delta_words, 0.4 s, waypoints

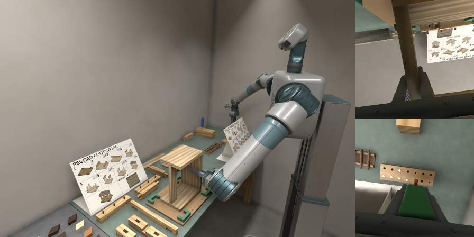R 541 679 1860, -1 100 0, 60 0 80, 42. L 85 674 1100, -80 -1 60, -60 0 -80, 18. Base. Camera 823, 0 31 95, 100 -1 0

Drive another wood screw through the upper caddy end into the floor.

R up 7 near 1 tipaway 0 close 10 L right 0 tipaway 0 close 18 B500500500
